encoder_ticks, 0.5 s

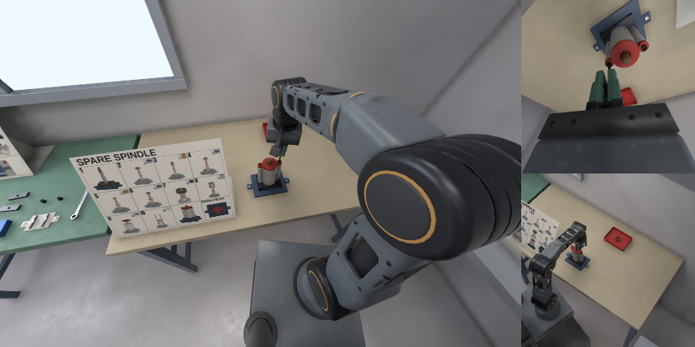R joints -22 3 108 0 70 24, 412 141 219, 0 0 -100, 4 100 0, 4. Torso joints 465. Base. Head 5 54. Camera 13 173 633, 58 5 -81, 9 -100 0
1800,2079,3273,2050,2842,2320,4,465,0,0,2048,2107,2665

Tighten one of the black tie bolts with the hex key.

1795,2085,3268,2050,2841,2544,0,465,0,0,2048,2106,2664
